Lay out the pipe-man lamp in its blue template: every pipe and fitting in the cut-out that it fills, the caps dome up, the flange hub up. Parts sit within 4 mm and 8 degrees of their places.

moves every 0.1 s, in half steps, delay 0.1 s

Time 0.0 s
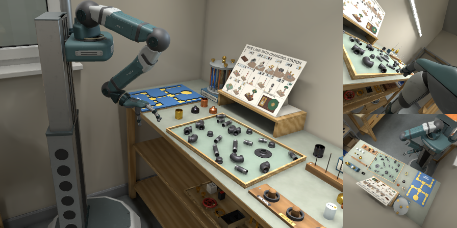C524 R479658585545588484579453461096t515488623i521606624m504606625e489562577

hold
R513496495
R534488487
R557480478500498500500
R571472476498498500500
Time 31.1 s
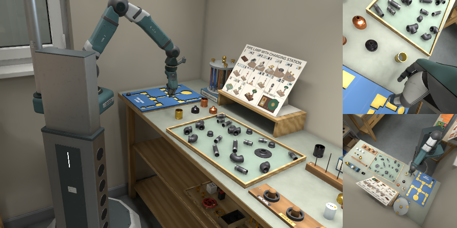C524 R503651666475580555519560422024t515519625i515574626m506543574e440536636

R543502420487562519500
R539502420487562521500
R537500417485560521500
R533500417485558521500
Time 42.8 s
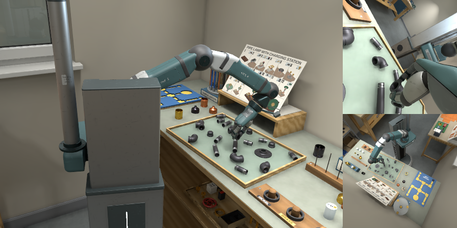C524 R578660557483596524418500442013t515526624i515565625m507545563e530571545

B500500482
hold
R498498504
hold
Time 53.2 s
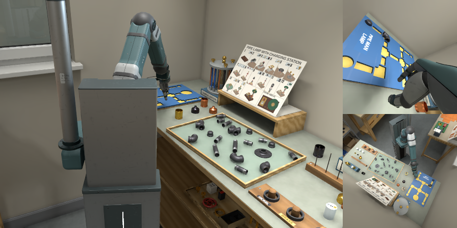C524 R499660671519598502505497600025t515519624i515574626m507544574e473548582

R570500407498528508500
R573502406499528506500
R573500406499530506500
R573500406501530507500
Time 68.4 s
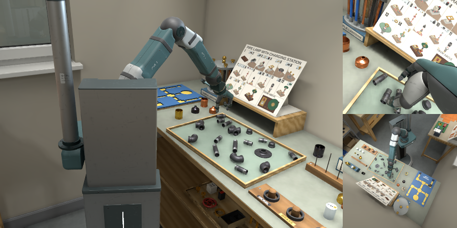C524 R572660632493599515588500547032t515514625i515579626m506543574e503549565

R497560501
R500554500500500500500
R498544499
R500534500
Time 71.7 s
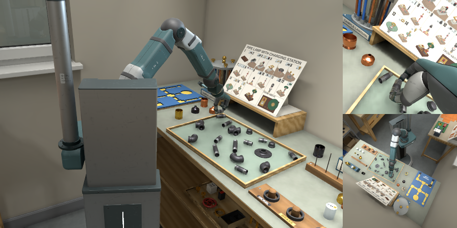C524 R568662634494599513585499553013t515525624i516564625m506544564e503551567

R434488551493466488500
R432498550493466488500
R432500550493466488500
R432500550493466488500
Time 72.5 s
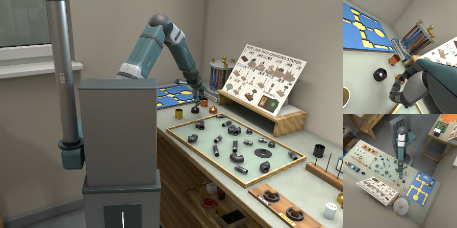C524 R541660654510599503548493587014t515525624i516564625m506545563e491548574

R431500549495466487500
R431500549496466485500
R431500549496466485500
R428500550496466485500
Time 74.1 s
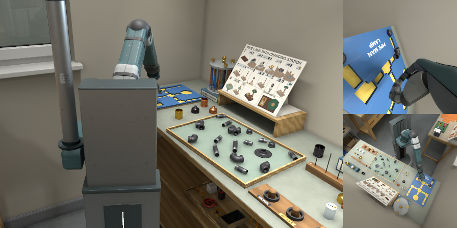C524 R486660695547585523455501589014t516526624i516564625m506545563e468556591

R479500512500492496500
hold
hold
hold
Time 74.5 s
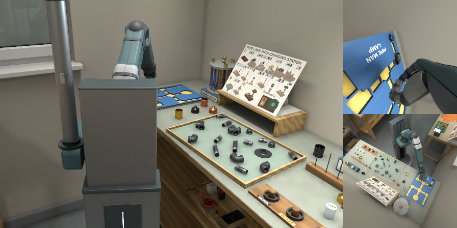C524 R482660698549583526450503586014t516526624i516564625m506545563e466558593

R500524500502500501500
R502548501
R502558501502502501500
R501550503
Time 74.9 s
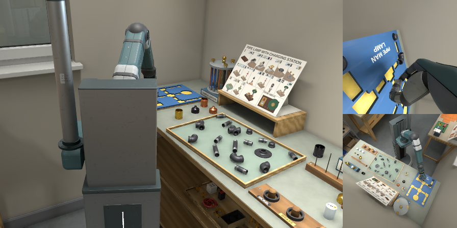C524 R482666698549583526450502587014t516526624i516564625m506545563e466560595

R500538500
R500526500
R500512500
hold
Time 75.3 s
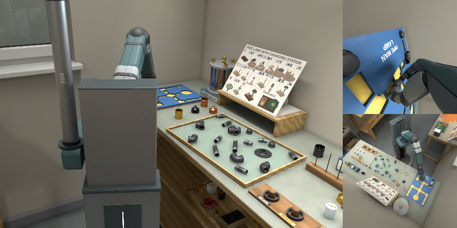C524 R482674698548583526450501587014t516526624i516564625m506545563e466565598

R498500499
hold
hold
R501500498
hold
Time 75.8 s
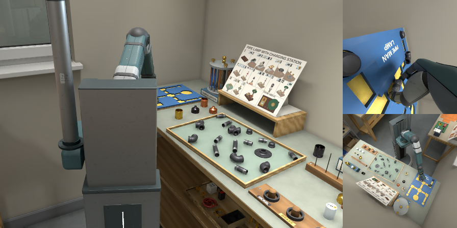C524 R482674698548583527450501587014t516526624i516564625m506545563e466566599

hold
R498500499
hold
hold
Rt501509498i501491497
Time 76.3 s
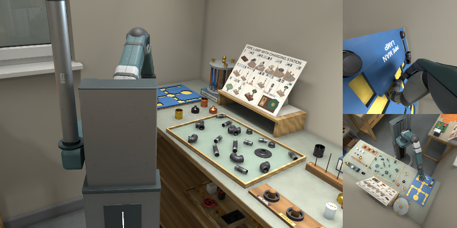C524 R482674698548583527450501587014t516526624i516564625m506545563e466566599

Rt500503499i500497499
Rt500499500i500501500
Rt500497500i500503500
Rt500495500i500505500
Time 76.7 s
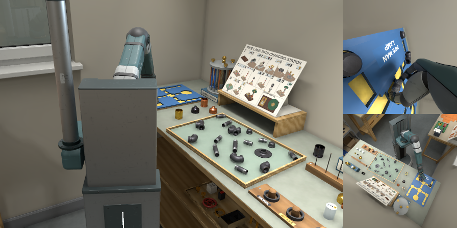C524 R482674698548583527450501587016t516524624i516566625m506545563e466566599

Rt499488500i500514500m500499505
Rt499489500i500516500m500500506
Rt499494500i499509500m500500506
Rt499500500i500501500m500500506
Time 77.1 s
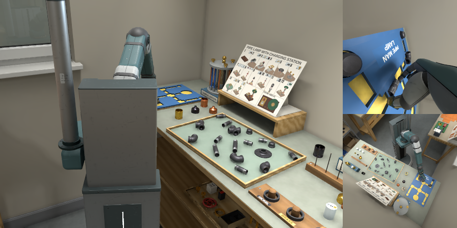C524 R482674698548583527450501587034t515513624i516580625m506544568e466565599

Rt500502500i500498500m500499505
Ri500498500
R500498500m500500502
hold
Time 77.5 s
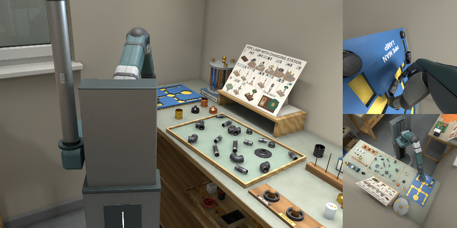C524 R482674698548583527450501587032t515514624i515579625m506543573e466565598

hold
R500498500
hold
hold
hold
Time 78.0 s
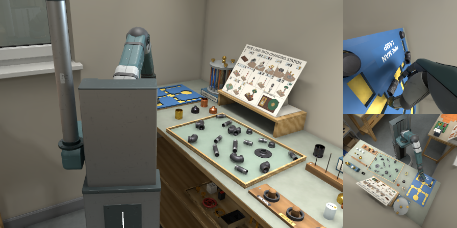C524 R482674698548583527450501587032t515514624i515579625m506544574e466565598

R500474500t500505500i500495500
R504446497
R516434479500504500500i500495500
R533440458499508502500t500504500i500495500
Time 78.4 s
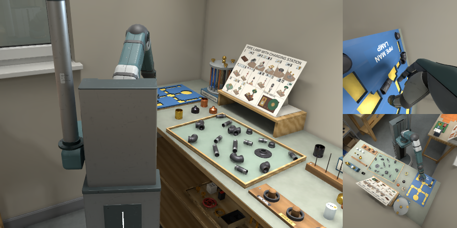C524 R482667697549583527451501587026t515518624i515575625m506544574e466562596

R551462438498514504500
R565486422497518505500t500504500
R570500411497520505500i500497500
R572502408498520504500i500499500
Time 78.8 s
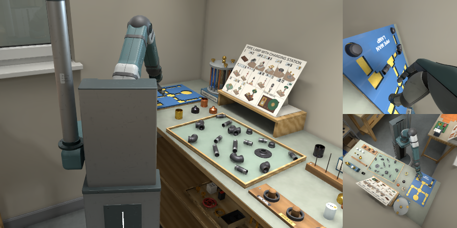C524 R493660683549585521460501592020t515522624i515571625m506544574e469552587

R570500407498520504500t500504499i500495499m500500499
R567500408498522504500t499500500i500501500m500500501
R566500405498522504500t500499500m500500501
R564500404498522504500m500500501
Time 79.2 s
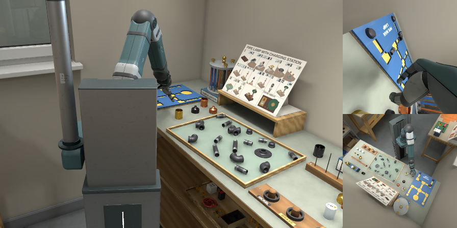C524 R507660663548587513474500597017t515524624i516569625m506544574e474545578

R564498402498524504500
R564498402498524504500
R562500401498526504500
R560500400500526504500
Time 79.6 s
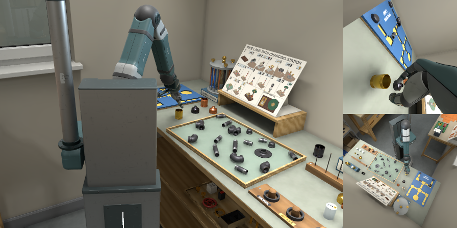C524 R519660642547588505491500600019t515523624i516570625m506544575e478540569

R558500399500528504500
R556500398500528504500
R555500396500528504500
R553500395498530504500
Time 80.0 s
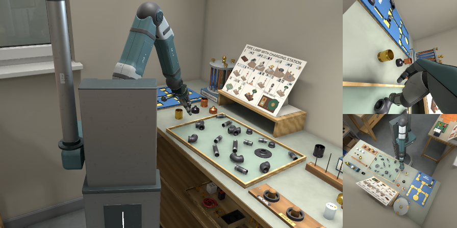C524 R530660621544590496511499599019t515523624i516570625m506544575e481536560

R553498395500532504500
R552498394500532504500
R549500390500532504500
R547500390500534504500
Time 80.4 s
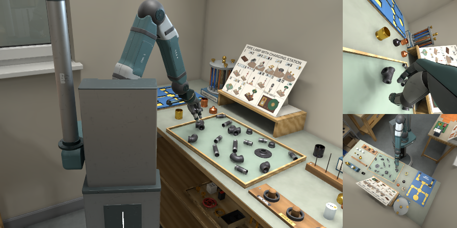C524 R540660599539591487533499594019t515523624i516570625m506544575e483533551

R547500390501534503500
R545500389501536503500
R543498388501536503500
R542500385500536504500
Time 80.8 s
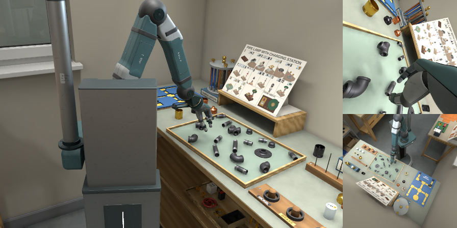C524 R548660577532593480556499583019t515523624i516570625m506544575e484532543

R541500384501538503500
R538498385503538504500
R536498384503538504500
R534498384501538503500
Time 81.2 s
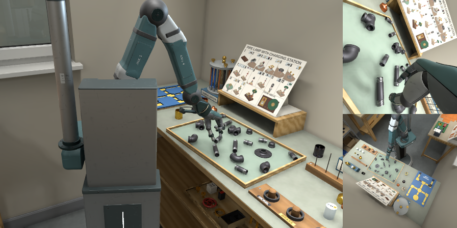C524 R555660554522594474576500565019t515523624i516570625m506544575e486531536

R532500389502534501500
R528500398502532501500
R524500410501528503500
R520498423501524503500
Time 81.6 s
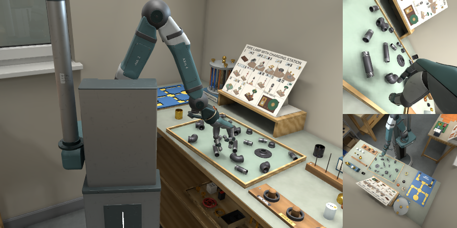C524 R561660533514595472590500544019t515523624i516570625m506544575e488531529

R512498450500514500500
hold
R501500494
hold
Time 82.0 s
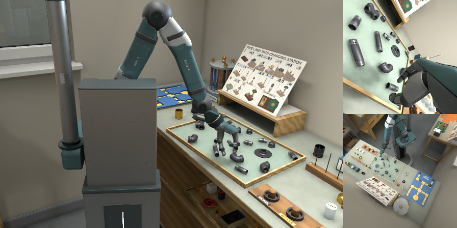C524 R563660525511595472593500537019t515523624i516570625m506544575e489532526

hold
hold
B500500504
B500500515
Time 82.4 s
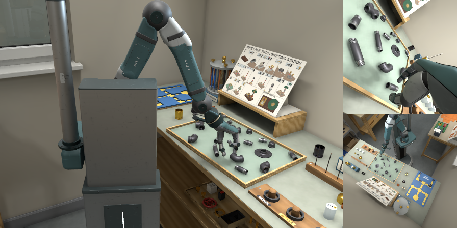C524 R563660525511595471593500537019t515523624i516570625m506544575e489532526

B500500531
R499500502 B500500547
B500500560
B500500567
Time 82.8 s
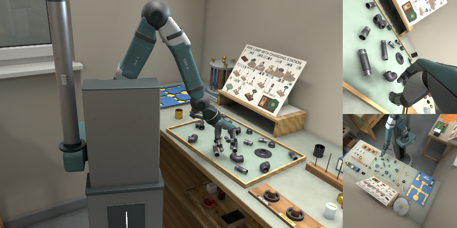C524 R561660535514595473589500546019t515523624i516570625m506544575e488532529

B500500571
R499500502 B500500569
B500500564
B500500555
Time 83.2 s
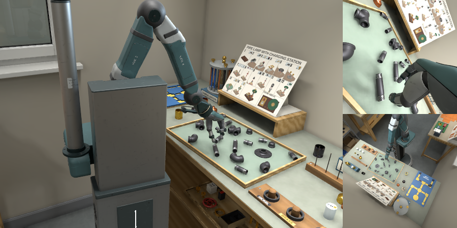C524 R554660556520595476578500563019t515523624i516570625m506544575e484532534

B500500542
R501500499 B500500527
B499500511
B492500501
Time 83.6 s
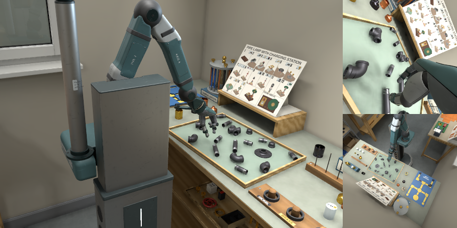C524 R548660566522595478570500571019t515523624i516570625m506544575e481532537

B479500498
B465500499
B453500499
B444500499
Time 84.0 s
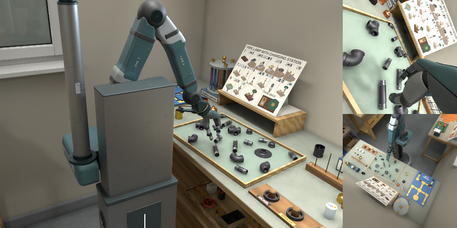C524 R554660557522595478570500571019t515523624i516570625m506544575e485532530

B439500500
R502500499 B437500500
B440500500
B446500500
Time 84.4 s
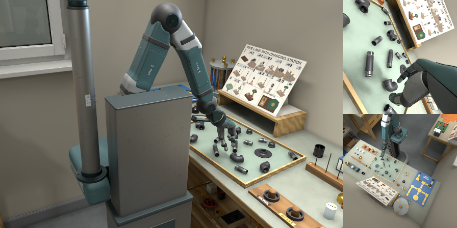C524 R566660534522595478570500571019t515523624i516570625m506544575e497532509

B455500500
B466500500
B480500500
hold
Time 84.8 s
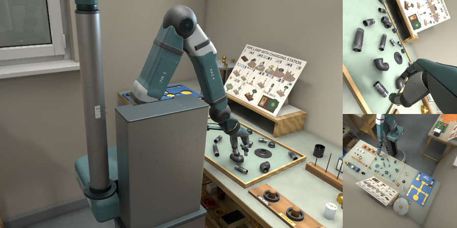C524 R575660518522595479570500571019t515523624i516570625m506544575e507532491

hold
hold
hold
hold
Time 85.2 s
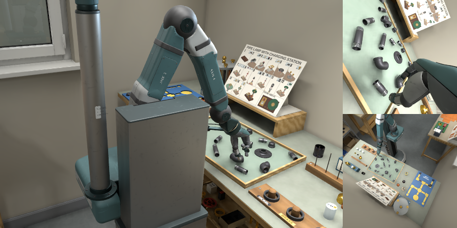C524 R575660518522595478570500571019t515523624i516570625m506544575e507532490

hold
R500524503501502502500
R500548506503502503500
R502556506
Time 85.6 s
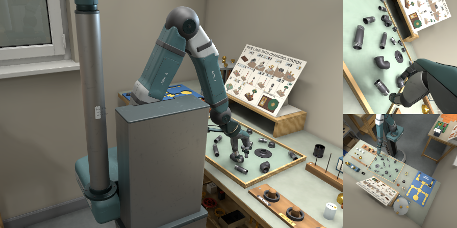C524 R575664518521595479571500571019t515523624i516570625m506544575e509532491

R501552504
R498542501
R499532498
R500516500
